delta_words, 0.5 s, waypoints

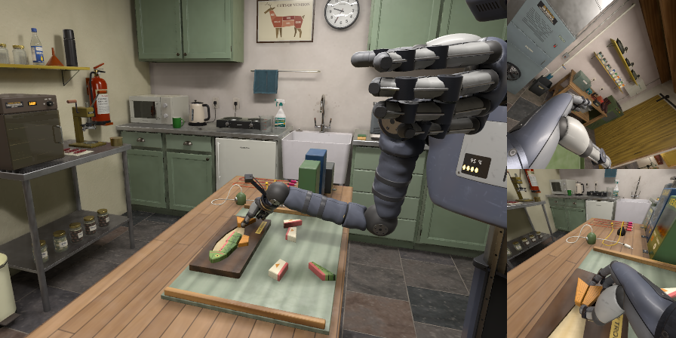R -22 494 1140, -56 82 13, 19 -2 98, 24, tips 15 19 125, 15 72 126, 6 45 63, -10 42 56, -22 42 51. L 105 -12 312, -99 1 13, 13 -12 98, 96, tips 15 12 123, 21 -106 124, 4 -106 125, -13 -107 122, -28 -104 102. Base. Camera 1358, 0 26 97, 100 -1 0

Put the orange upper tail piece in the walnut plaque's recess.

R up 4 open 8t500494500i500506500m500500500r500499500l501499500 L right 0
